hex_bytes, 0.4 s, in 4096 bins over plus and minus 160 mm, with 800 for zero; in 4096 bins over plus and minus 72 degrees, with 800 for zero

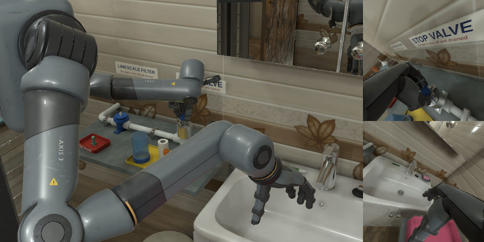R 173 604 715, 0 100 1, 82 0 57, 96, tips 17 -13 122, 29 106 123, 6 107 125, -18 107 121. L -24 693 1319, 0 100 1, 46 1 -89, 24, tips 17 -26 124, 25 -66 125, 6 -67 125, -13 -40 67. Base. Camera 819, -2 48 88, 100 5 0

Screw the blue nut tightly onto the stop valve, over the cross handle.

8008008008008008000008008008008008008008008008008008008008048017F77FF7FA88EF7B81472B7BC7F986D7E280086F7D58017FF7EF800800800
